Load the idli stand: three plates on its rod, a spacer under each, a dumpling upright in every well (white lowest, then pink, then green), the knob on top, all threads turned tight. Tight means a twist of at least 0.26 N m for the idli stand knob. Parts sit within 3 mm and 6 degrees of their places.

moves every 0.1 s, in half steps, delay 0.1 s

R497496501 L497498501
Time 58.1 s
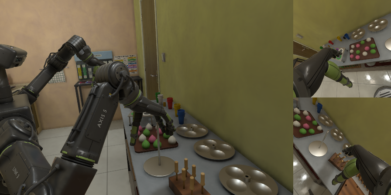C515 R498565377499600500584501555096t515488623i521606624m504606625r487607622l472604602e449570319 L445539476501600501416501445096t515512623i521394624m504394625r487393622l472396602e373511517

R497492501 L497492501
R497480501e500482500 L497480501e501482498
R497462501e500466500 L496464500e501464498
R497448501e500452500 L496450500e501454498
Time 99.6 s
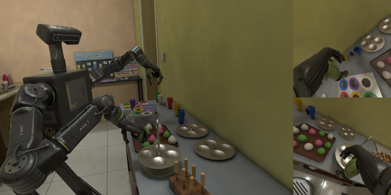C515 R481594430496597524599501514050t515514624i524580625m506579625r490540566l479539559e413575357 L511553540501600500401501490035t515478624i524429625m506428626r490459566l479461559e445526599

R520500607500480500500
R518498606500480500500e582508568
R518500606498480499500
R518500606498482499500
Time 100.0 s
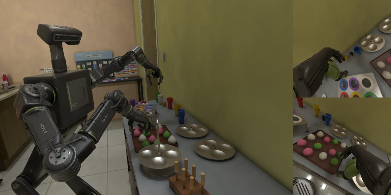C515 R486594453492597522596501529050t515514624i524580625m506579625r490540566l479539559e431579371 L511553540501600500401501490035t515478624i524429625m506428626r490459566l479461559e445527599

R519500604499482497500
R518502603499480497500
R518500603500480500500
R518500603500482500500
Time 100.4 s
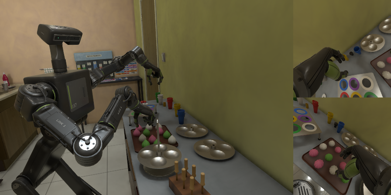C515 R490595476490598519590501543050t515514624i524580625m506579625r490540566l479539559e445579389 L511553540501600500401501490035t515478624i524429625m506428626r490459566l479461559e445527599

R518500606499482497500
R518502603499482497500
R516508595501482498500e528478576
R514518580501484498500e525466554
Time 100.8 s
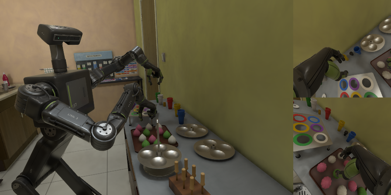C515 R494596499487598517584501555050t515514624i524580625m506579625r490540566l479539560e453577408 L511553540501600500401501490035t515478624i524429625m506428626r490459566l479461559e445526599

R509526546e518468523
R502528515e508482503
R498518499e502494497
hold
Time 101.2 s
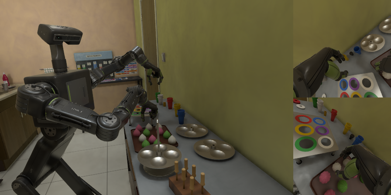C515 R496602508487598516580501559050t515514624i524580625m506579625r490540566l479539560e457571414 L511553540501600500401501490035t515478624i524429625m506428626r490459566l479461559e446526599

R498498496500500500500
R498496499
R498500499
R499512497e502494497
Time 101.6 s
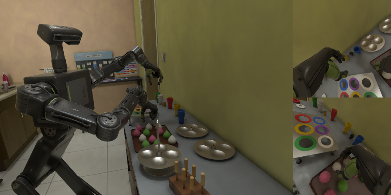C515 R496602508487598516580501559050t515514624i524580625m506579625r490540566l479539560e457571414 L511553540501600500401501490035t515478624i524429625m506428626r490459566l479461559e446526599

R500526496502498501500e504490490
R500538496e499502494
R500544496
R498536499
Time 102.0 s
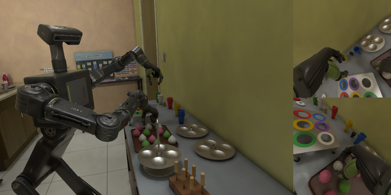C515 R496609507486598516580501560050t515514624i524580625m506579625r490540566l479539560e457570412 L511553540501600500401501490035t515478624i524429625m506428626r490459566l479461559e446526599

R498524499
R498510499
hold
hold
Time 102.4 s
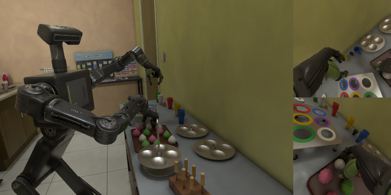C515 R497614507486598516580501560050t515514624i524580625m506579625r490540566l479539560e456573413 L511553540501600500401501490035t515478624i524429625m506428626r490459566l479461559e446526599

Rt500506500i500495500m500495500
hold
Rt500506500i500495500m500495500
Rt500504500i500495500m500495500
Rt500504500i500495500m500495500
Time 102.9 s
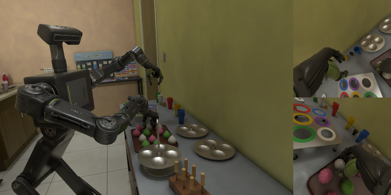C515 R497614507486598517580501560040t515520624i524575625m506574625r490540566l479539560e456574413 L511553540501600500401501490035t515478624i524429625m506428626r490459566l479461559e446526599

Rt500504500i500496500m500495500
Rt500504500i500496500m500495500
Rt500499500i500496500m501500500
Ri500495500
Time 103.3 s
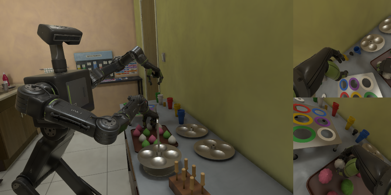C515 R497614507486598517580501560032t515523625i524569625m506570626r490540566l479539560e456573413 L511553540501600500401501490035t515478624i524429625m506428626r490459566l479461559e446526599

Rt500505499i499500500m500497499
Rr500500498l500500499
Ri500501500l500500498
Rr500501498
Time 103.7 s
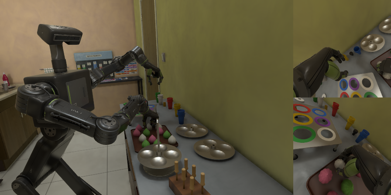C515 R497614507486598517580501560031t515523625i523569626m506569626r490540565l478539559e456573413 L511553540501600500401501490035t515478624i524429625m506428626r490459566l479461559e446526599

Rr500501498l501500498
Ri500499499
R497494498
R497480498
R497460498
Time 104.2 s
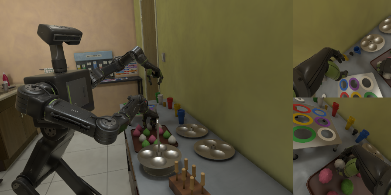C515 R496613507486598516580501560030t515523624i524569625m506569626r490541563l479539557e456573412 L511553540501600500401501490035t515478624i524429625m506428626r490459566l479461559e446526599

R497436498e516460501
R500420493e522434491
R510426466501502498500e515440472
R522448436500504500500e503462454
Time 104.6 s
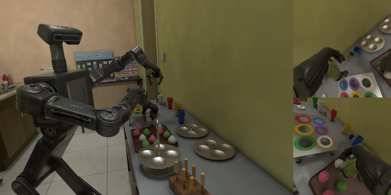C515 R497599506487598517580501560030t515524624i524569625m506569626r490541563l479539557e459565411 L511553540501600500401501490035t515478624i524429625m506428626r490459566l479461559e446526599

R530472415500504500500
R535488404500506500500
R537496400500506500500
R536496402500504500500
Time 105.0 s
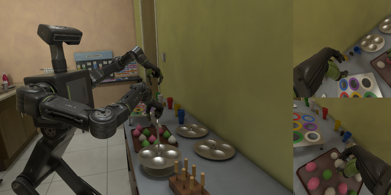C515 R504594487488598517583501556030t515524624i524569625m506569626r490541563l479539557e457560399 L511553540501600500401501490035t515478624i524429625m506428626r490459566l479461559e446526599

R537496400500504500500
R537496400500506500500
R536498402500506500500
R536496402500506500500
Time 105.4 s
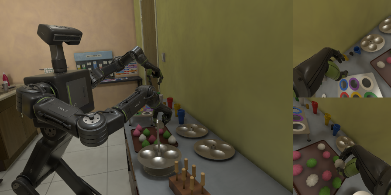C515 R513594466488598518585501553029t515524624i524569625m506569626r490541563l479539557e452560386 L511553540501600500401501490035t515478624i524429625m506428626r490459566l479461559e445527599

R536496402500506500500
R537496400
R537496400498504499500
R534496401498506499500
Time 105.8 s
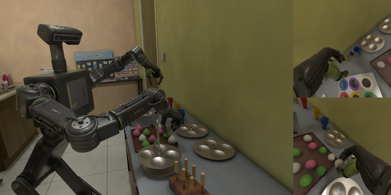C515 R521594445489598518586501550029t515524624i524569625m506569626r490541563l479539557e447560378 L511553540501600500401501490035t515478624i524429625m506428626r490459566l479461559e445527599

R521496400500506500500
R501496401500506500500t499502499
R474496410501506498500
R457500426499506497500
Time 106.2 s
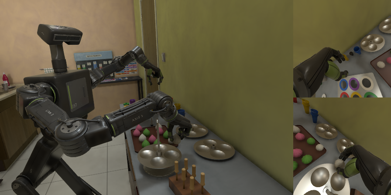C515 R525593424490598518589501546029t515524624i524568625m506569626r490541563l479539557e443559372 L511553540501600500401501490035t515478624i524429625m506428626r490459566l479461559e445527599

R462510452
R479518477
R493514493
R497504501501500503500
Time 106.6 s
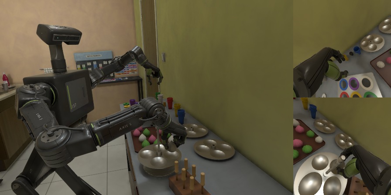C515 R518596415491598518590500545029t515524624i524568625m506569626r490541563l479539557e434561364 L511553540501600500401501490035t515478624i524429625m506428626r490459566l479461559e445527599

hold
R497496501500500500500
R497498498
R496506500
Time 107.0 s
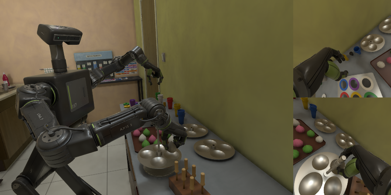C515 R518596415490598519590500545029t515524624i524568625m506569626r490541563l479539557e434562364 L511553540501600500401501490035t515478624i524429625m506428626r490459566l479461559e445527599

R496516500
R497518501
R497516501
R497514501
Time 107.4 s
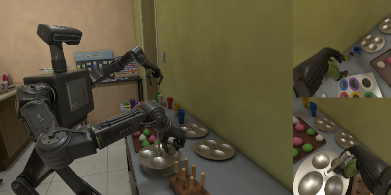C515 R518600415490598519590500545029t515524624i524568625m506569626r490541563l479539557e433563364 L511553540501600500401501490035t515478624i524429625m506428626r490459566l479461559e445527599

R496512500t500501500
Rm500499500
R498500499t500499500i500501500m500501500
Rt500497500i500504500m500504500
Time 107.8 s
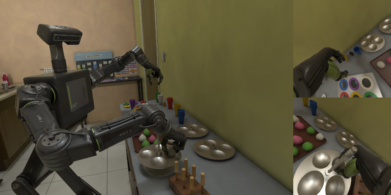C515 R518602416490598519590500545029t515524624i524568625m506569626r490541563l479539557e433564364 L511553540501600500401501490035t515478624i524429625m506428626r490459566l479461559e445527599

Rt500495500i500505500m500505500
Ri500504500m500506500r500500501l500500501
Ri500503500r500500502l500500502
Ri500502501
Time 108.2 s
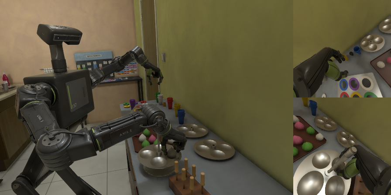C515 R518602416490598519590500545039t515520624i524573625m506575626r490541563l479539557e433564365 L511553540501600500401501490035t515478624i524429625m506428626r490459566l479461559e445527599

Rt500499501i500502501r500500502
Rl500500501
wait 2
R497482498e504486498
R500464500
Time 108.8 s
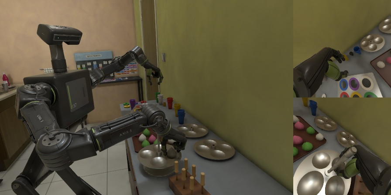C515 R518602416490598519590500545042t514518625i524576626m506576626r490541565l479539559e433564365 L511553540501600500401501490035t515478624i524429625m506428626r490459566l479461559e445527599

R514450511
R530450531500502500500t501496500i500504500m500503500
R545468557500504500500
R546490576500506500500
